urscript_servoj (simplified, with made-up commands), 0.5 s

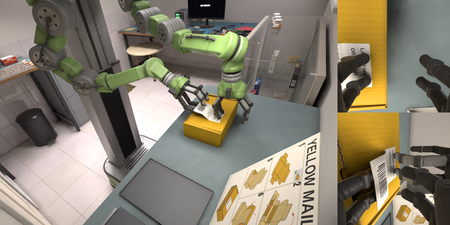R joints -32 -38 65 77 -20 -61 56, 566 -32 114, 88 1 -47, 47 0 88, 29, tips 18 -27 145, 18 18 146, -18 18 146, -18 -26 145. L joints -21 58 11 27 33 -110 -121, 686 -26 93, 11 0 -99, 99 4 11, 69, tips 18 43 146, 18 -42 147, -18 -42 147, -18 42 146. Torso joints 733. Base. Camera 818 -584 544, -48 63 -61, 83 54 -10
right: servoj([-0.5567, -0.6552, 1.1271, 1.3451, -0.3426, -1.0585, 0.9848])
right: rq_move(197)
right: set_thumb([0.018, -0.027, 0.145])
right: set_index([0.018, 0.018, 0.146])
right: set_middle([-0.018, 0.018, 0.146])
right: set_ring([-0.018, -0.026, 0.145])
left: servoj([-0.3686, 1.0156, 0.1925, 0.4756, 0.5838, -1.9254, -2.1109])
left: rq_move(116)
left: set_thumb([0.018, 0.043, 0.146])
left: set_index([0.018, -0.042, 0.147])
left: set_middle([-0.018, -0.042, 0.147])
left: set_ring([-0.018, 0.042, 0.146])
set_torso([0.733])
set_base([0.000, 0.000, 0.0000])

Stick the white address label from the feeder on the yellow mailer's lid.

right: servoj([-0.5564, -0.6532, 1.1281, 1.3435, -0.3411, -1.0609, 0.9850])
right: rq_move(255)
right: set_thumb([0.018, -0.014, 0.145])
right: set_index([0.018, 0.005, 0.143])
right: set_middle([-0.018, 0.005, 0.143])
right: set_ring([-0.018, -0.011, 0.144])
left: servoj([-0.3711, 0.9831, 0.1959, 0.4991, 0.5645, -1.9044, -2.1179])
left: rq_move(104)
left: set_thumb([0.018, 0.042, 0.146])
left: set_index([0.018, -0.047, 0.148])
left: set_middle([-0.018, -0.045, 0.148])
left: set_ring([-0.018, 0.043, 0.146])
set_base([0.000, 0.000, -0.0001])
